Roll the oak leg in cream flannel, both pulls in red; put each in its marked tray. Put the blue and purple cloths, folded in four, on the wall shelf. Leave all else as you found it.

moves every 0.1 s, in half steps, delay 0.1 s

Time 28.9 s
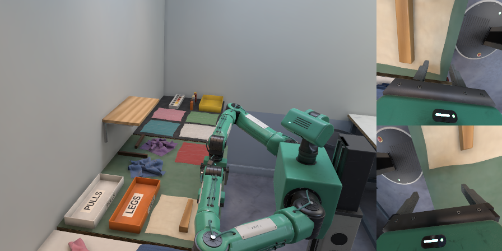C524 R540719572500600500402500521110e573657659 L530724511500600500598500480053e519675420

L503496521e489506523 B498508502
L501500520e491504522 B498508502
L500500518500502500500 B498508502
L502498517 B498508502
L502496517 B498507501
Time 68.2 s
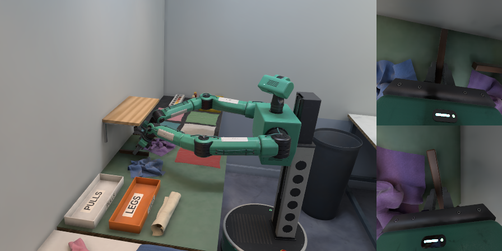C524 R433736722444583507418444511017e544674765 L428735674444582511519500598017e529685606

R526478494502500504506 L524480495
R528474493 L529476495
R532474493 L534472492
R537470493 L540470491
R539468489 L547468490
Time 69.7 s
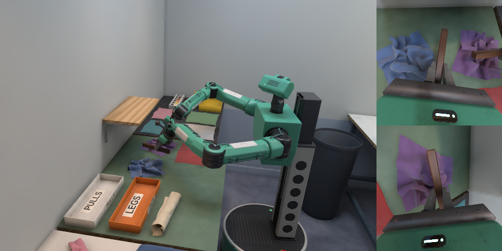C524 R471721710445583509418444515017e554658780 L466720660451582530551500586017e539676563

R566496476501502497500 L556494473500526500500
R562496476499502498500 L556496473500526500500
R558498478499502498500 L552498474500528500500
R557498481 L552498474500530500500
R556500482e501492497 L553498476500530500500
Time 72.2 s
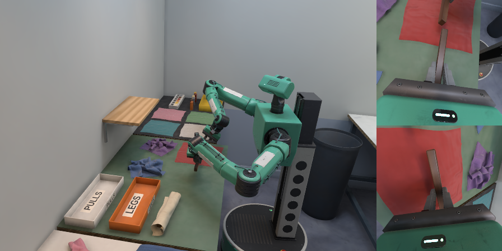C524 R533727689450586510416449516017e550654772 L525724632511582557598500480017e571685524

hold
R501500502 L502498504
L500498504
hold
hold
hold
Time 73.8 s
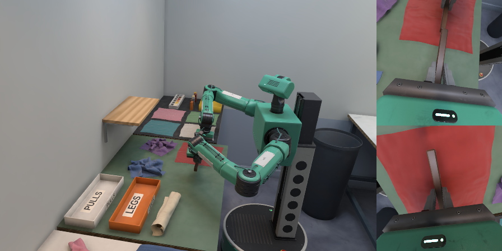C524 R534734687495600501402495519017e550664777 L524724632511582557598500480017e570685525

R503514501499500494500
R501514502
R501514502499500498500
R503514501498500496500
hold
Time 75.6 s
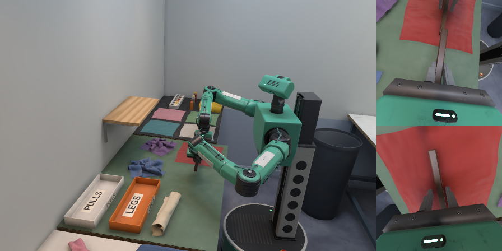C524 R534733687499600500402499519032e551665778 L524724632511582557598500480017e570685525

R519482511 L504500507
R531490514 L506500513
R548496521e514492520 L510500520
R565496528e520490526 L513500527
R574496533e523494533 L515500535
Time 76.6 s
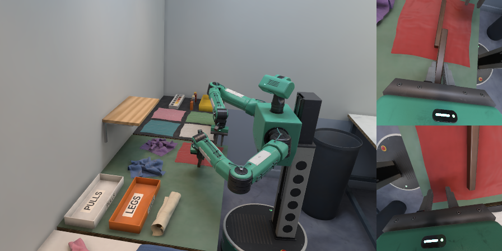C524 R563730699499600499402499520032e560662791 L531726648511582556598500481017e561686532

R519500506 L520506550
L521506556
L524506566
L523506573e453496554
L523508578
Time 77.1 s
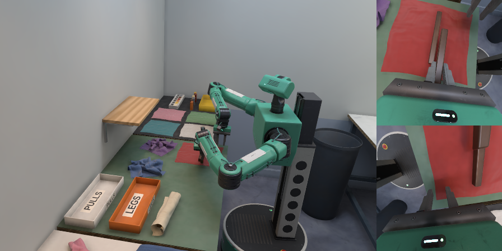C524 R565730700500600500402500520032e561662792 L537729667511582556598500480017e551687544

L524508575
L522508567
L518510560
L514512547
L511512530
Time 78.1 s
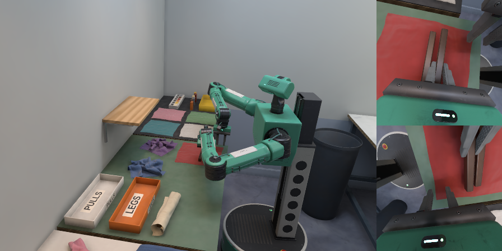C524 R565730700500600500402500520032e561662792 L542737685511582556598500481017e540691561

L503518501
L503510501
hold
hold
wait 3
R501498497 L501498497e501494497
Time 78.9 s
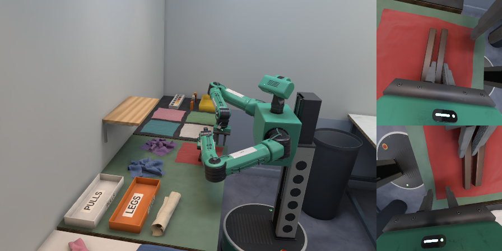C524 R565730700500600500402500520032e561662792 L542739685511582556598500481017e540693562

hold
hold
hold
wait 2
L504498498
L504498500500500500510
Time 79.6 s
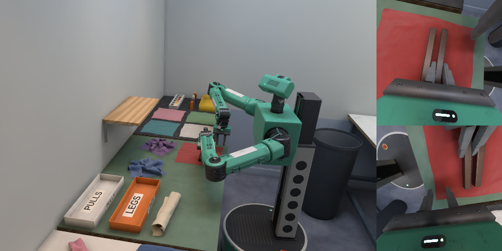C524 R565730700500600500402500520032e560662791 L542739685511582556598500481017e540692561

L504500500500500500509
hold
hold
hold
hold
L499484494
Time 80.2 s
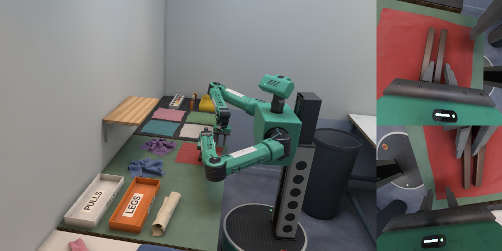C524 R565730700500600500402500520032e560662791 L542739685511582556598500480026e540692561

L498470487
L500466487
L500470487
L500478487
L503484487498500501500
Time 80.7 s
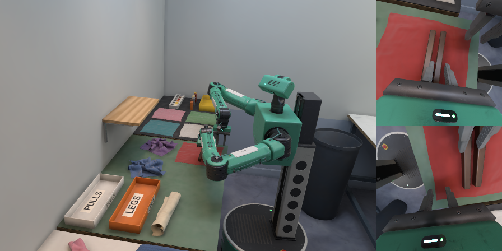C524 R565730700500600500402500520032e560662791 L541732681511582556598500481026e541688558

L504490485486500503500
L508496480476500505503
L515500477470500506500
Re500504500 L523502473467500505504e486454529
L526500472470500506500e487456529
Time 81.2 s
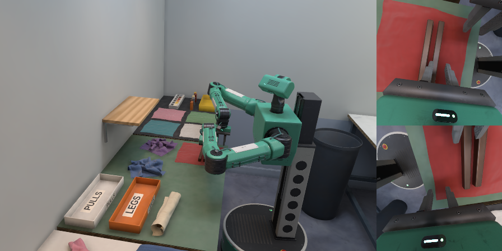C524 R565730700500600500402500520032e560662791 L545732674507594534598500481030e539679562

L533500468470500506500e489460528
L539500465470500506500e491458531
L542500464468500507503
L544498463468500507500
L545500464471500505500
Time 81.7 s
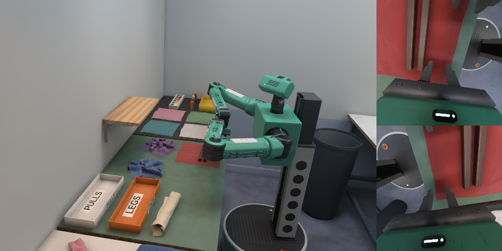C524 R565730700500600499402500520032e560662792 L555732665501600505598501481033e536667571

L529500477483500502500
hold
L502498499
hold
hold
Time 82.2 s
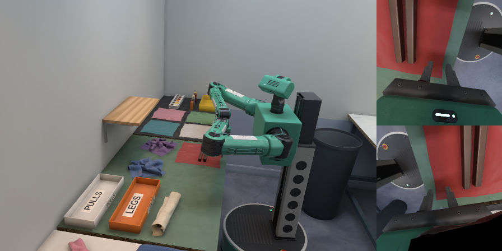C524 R565730700500600499402500520032e560662792 L558732663500600500598500481033e536665573

hold
hold
L503500501
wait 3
R502508499e499500498 L502506499
R502518499 L502516499
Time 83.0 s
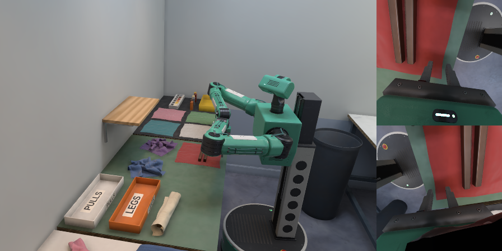C524 R565730700500600499402500520032e560662791 L558732663500600500598500481033e535666574

R500522500 L501518497
R500522500 L499518498
R500522500 L502518499
R502522499 L502518499
R502522499 L502518499
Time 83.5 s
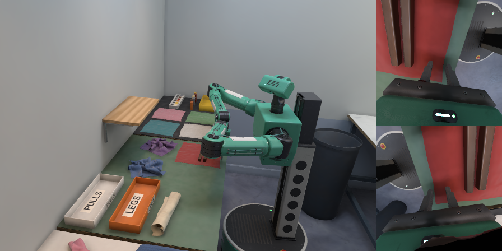C524 R564737700500600500402500520032e559666791 L558737663500600500598500481033e535669574

R502522499 L500518500
R500520500 L499516498
R502518499 L501516497
R502512499 L502510499
R502504499502500499500
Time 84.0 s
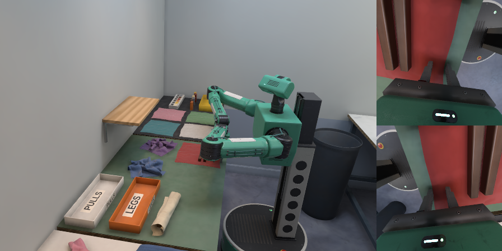C524 R565742700500600499402500519032e558669791 L557742662500600501598500481033e534672574

hold
hold
R500502500498500501496 L500502500500500500495
R497502499 L497502499
R496502500500500500496 L496502500
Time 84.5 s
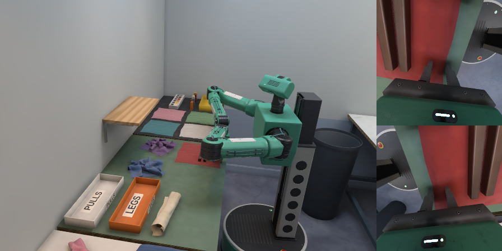C524 R564742700500600500402500519028e558670791 L557742663500600500598500481028e534672574

R496502500 L496502500499500498496
R496502502500500500496 L496502502
R496502502 L496502502500500500496
R496502502501500502496
R496502502 L497502499500500500496
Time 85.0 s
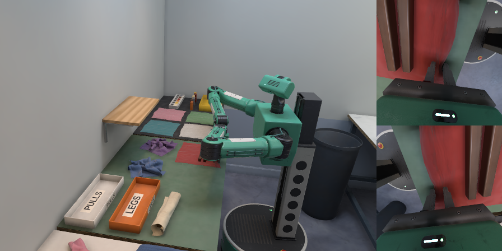C524 R563742700500600500402500519017e559670791 L556742663500600500598500481020e534672574

R496502500500500500496 L496502500
L496502500500500500496
R496502502500500500496 L496502500
R496502502 L497502499500500500497
R496502502501500502497 L497502499
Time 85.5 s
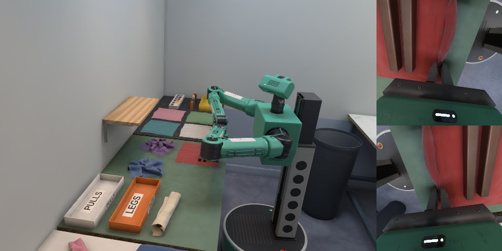C524 R562742700500600500402500519008e559670791 L555742663500600500598500481007e534672574

R496502500 L498502501500500500497
L498502501
hold
R500502500500500500497
L500502500500500500497
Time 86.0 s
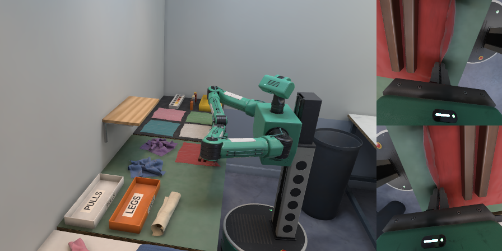C524 R561742700500600500402500519002e559670791 L554742663500600500598500480002e534672574

hold
hold
L502502499500500500505
R503502501498500501505
R501500502 L499498498
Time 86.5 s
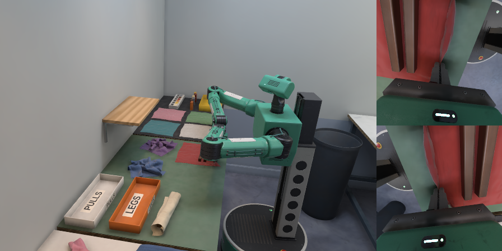C524 R561742700500600500402500519002e559670791 L554742663500600500598500480002e534672574

R498488501500500496500 L497486499500500496500
R496474500500500491500 L494472501498500492500
R494468501498500492500e508482507 L494468501498500492500
R493470504498500492500 L492472502498500492500
R490476503498500492500 L489476501498500492500
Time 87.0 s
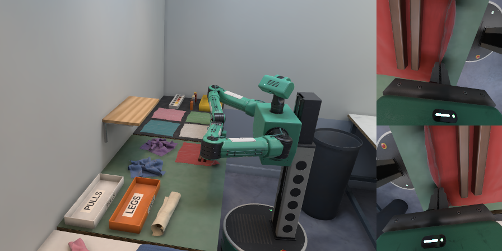C524 R559737701505600499402505519002e561667793 L552737664505600499598495481002e535670574

R486478503497500490500 L486480503497500490500
R484480503497500490500 L483482502497500490500
R484484503498500492500 L483484502498500492500e500496500
R484488503498500492500 L483486502498500492500e500492500
R482488504500500491500 L481490503498500492500
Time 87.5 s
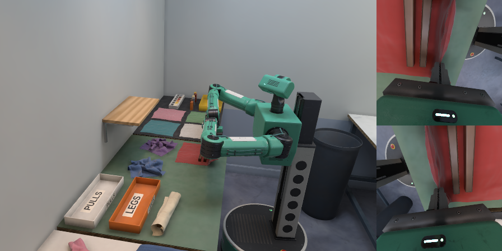C524 R554732702515599496403515519002e562666794 L547732665515599497597485481002e535668574

R480490505499500489500 L481492503497500490500
R479494503497500490500 L481494503498500487500
R479496503497500490500 L479494503499500489500
R478494506498500487500 L477496503497500490500
R478496506498500487500 L477496503496500488500
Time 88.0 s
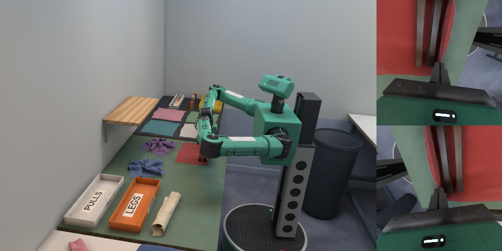C524 R548730703525597495405526519002e562668794 L541730666526597495595474481002e534670576

R478498504499500489500 L478496504496500488500
R476498505499498489500e492506493 L477498503496500488500
R476500505498500487500e490508489 L477502503496500488500
R478506504497500486500e491510491 L477506503498500487500
R476510505498500487500 L475510503498500487500
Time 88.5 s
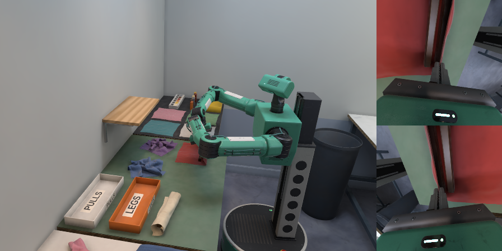C524 R541731704537593492409538518002e560670792 L534730667537593493591462482002e532673580

R473510504498500487500 L473510504496500488500
R476510505498500487500 L475512503496500488500
R487508504 L486508503
R498502501499500498500 L497502499499500498500
hold
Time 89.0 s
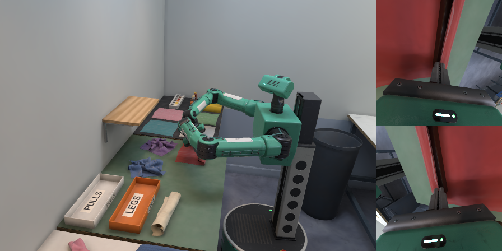C524 R536733705545589491413546517002e558673791 L529733668545589491587454483002e531676584

R502498499
hold
L499498498
R496500502500500496500 L496498500499500494500
R492500502499500489500 L491500500499500489500
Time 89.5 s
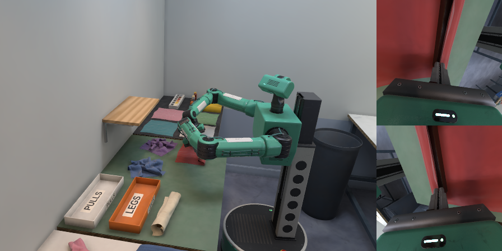C524 R536733705545589491413546517002e558674790 L528733668545589491587454483002e531677585

R489502501497500486500 L489504501498500487500
R490504503496500487500 L491506500496502487500
R493506504498500487500 L494506501496502487500
R492506502498498487500 L494506501496500488500
R494506501499498489500 L493506499497500490500
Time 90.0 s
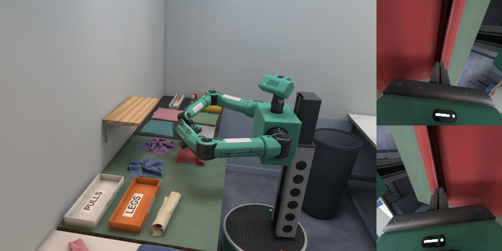C524 R532735706557581489420558516002e555678787 L525734669557581489580442484002e530681590

R494508501497500490500 L493508499497500490500e497506517
R495512503498500492500e493514490 L496510500498500492500
R496512502498500492500e490506489 L497510499498500492500
Re494502492 L499506498
R502502499
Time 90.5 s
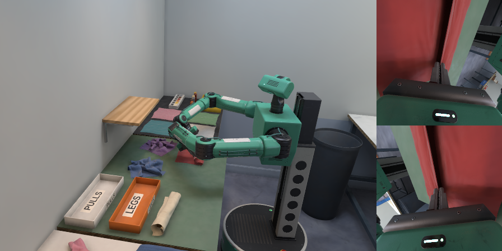C524 R531737707563577487425564515002e554680785 L524737669563577488575436485002e530682593

hold
hold
hold
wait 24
R502500499500500500510 L501500497500500500510
R500502500500500500507 L499502498500500500507
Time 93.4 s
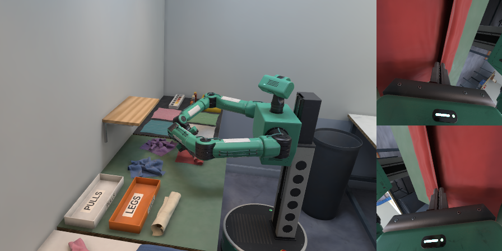C524 R531738707563577487425564514004e554680785 L523737669563577488575436485010e530682593

R497502499500500500512 L497504499500500500506
R496502500 L496504502
R494502501501500502500 L496502500
R491500500503500505500 L492500502500500504500
R487498502502500508500 L487500502503500510500
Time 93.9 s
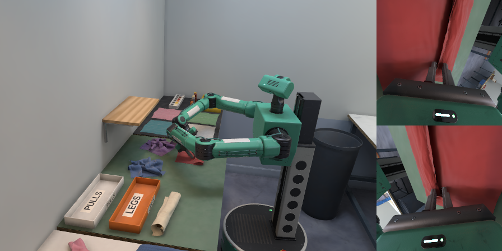C524 R529739707562578488424563515016e553680785 L521738670562577488576436485016e530683594

R484498503503500510500 L483500502504500512500
R483498502503500510500 L483498502503500510500
R487498500501500511500 L486498503501500511500
R489496501502500513500 L490496503502500513500
R495492503503500516500 L496492502503500516500
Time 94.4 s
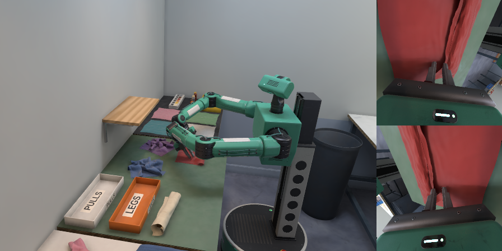C524 R524739708554584489418555516016e554679785 L517738671554584489582445484016e530681594

R498486501505500520500 L500486500505500520500
R502478499504500522500 L499478498504500522500
R504474498504500522500 L502472499504500522500
R504476498504500522500e509470509 L504474498504500522500
R504480498504500522496 L504480498504500522496
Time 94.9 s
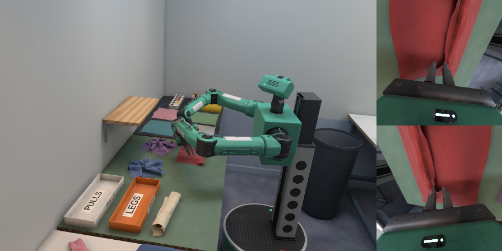C524 R524733708533594493408534518015e556672788 L517732671533594493592466482016e531674588

R508486498503500521500 L506486499503500521500
R510490497505500520497 L510492497505500520497
R514492497505502520500 L516494497505500520500
R520494495503500521500 L520494495503500521500
R526496494503500521500 L524494495503500519500e507480479
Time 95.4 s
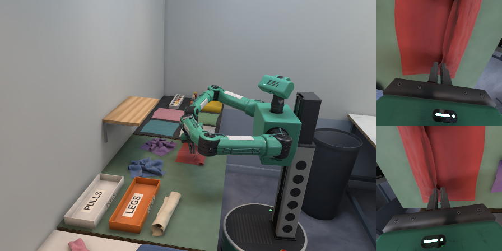C524 R528731707514599497403514519007e560667792 L520731670514599497597485481008e532670582

R529496495505500520497 L529494495504500518497
R530496494504500518500 L530496494505500520500
R530498492503500516500 L530498494504500518500
R520498495501500511500 L520498495503500510500
R508498498500500504500 L508498498500500504500
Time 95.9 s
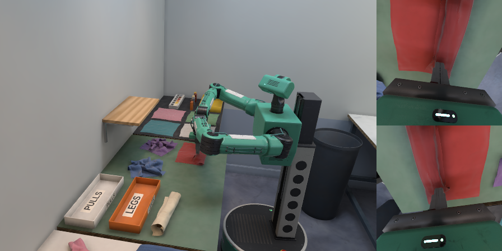C524 R534730706500600500402500519000e562664794 L527730669500600500598500480000e534666576

hold
hold
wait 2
L501498497
hold
L501498497
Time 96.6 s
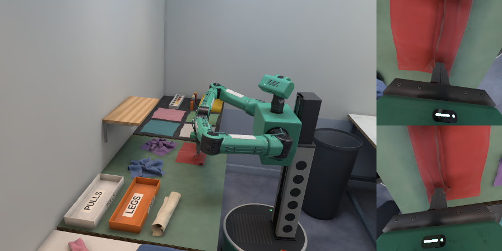C524 R534731706500600500402500519000e562664794 L527730668500600500598500480000e534665577

hold
hold
hold
R473502504500500500509 L473502504500500500509
R445504511500500500516e493500490 L444504510500500500516
R433504513e490504489 L433506513
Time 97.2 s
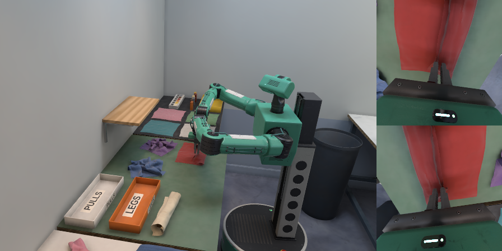C524 R526731708500600500402500519016e561665793 L518731670500600500598500480016e534667578

R435502512501500502507e486510485 L435504512500500500507
R436504511e486508485 L435504512
R439504512500500500508e488506486 L436504511501500502508
R437504513 L436504511
R441502511 L441504511e492508533
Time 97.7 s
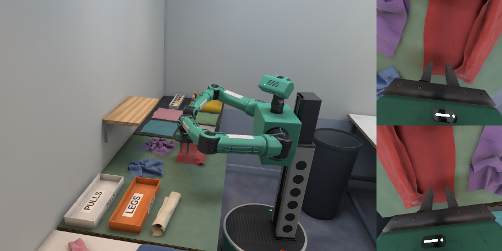C524 R508733711501600500402501519031e558666789 L500733673501600500598499480031e532670585

R463500507 L463502507e495500522
hold
hold
hold
hold
